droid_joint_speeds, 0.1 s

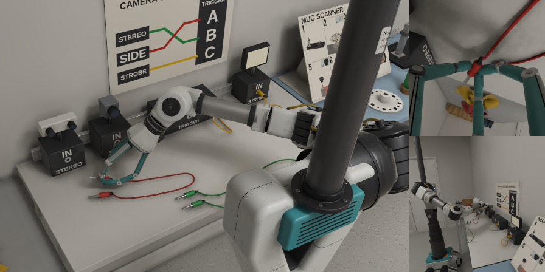R joints 55 24 -64 81 -101 58 52, 573 141 34, 11 65 -76, -98 18 0, 8, tips 0 -15 199, 4 6 196, -5 6 197. Torso joints 369. Camera -354 414 995, 65 -41 -64, -48 -88 7

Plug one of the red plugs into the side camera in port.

[0.07, 0.05, -0.02, 0.15, -0.22, 0.04, 0.71, 0.97, 0.000, 0.085, -0.045, -0.100, -0.055, -0.055, 0.091, -0.055, -0.052, 0.000]
